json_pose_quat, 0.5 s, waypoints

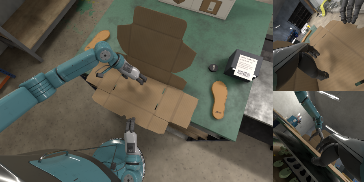R 341 -52 8, 69 32 -65, 58 28 76, 32, tips 15 24 124, 21 71 125, 4 70 125. L 540 35 36, 8 -1 -100, -8 100 -2, 70, tips 15 -5 124, 21 -89 125, 4 -89 125. Base. Camera 309 -160 707, 26 22 -94, 45 -89 -8
{"right": {"position": [0.341, -0.052, 0.008], "rotation": [0.229, 0.487, 0.765, 0.353], "gripper": 0.032, "thumb": [0.015, 0.024, 0.124], "index": [0.021, 0.071, 0.125], "middle": [0.004, 0.070, 0.125]}, "left": {"position": [0.540, 0.035, 0.036], "rotation": [0.042, -0.040, 0.998, -0.009], "gripper": 0.070, "thumb": [0.015, -0.005, 0.124], "index": [0.021, -0.089, 0.125], "middle": [0.004, -0.089, 0.125]}, "base": [0.000, 0.000, 0.000]}

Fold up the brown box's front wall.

{"right": {"position": [0.379, -0.043, 0.007], "rotation": [0.229, 0.488, 0.763, 0.355], "thumb": [0.015, 0.023, 0.124], "index": [0.021, 0.070, 0.126]}, "left": {"position": [0.540, 0.035, 0.008], "rotation": [0.043, -0.041, 0.998, -0.009], "thumb": [0.015, -0.004, 0.124]}}
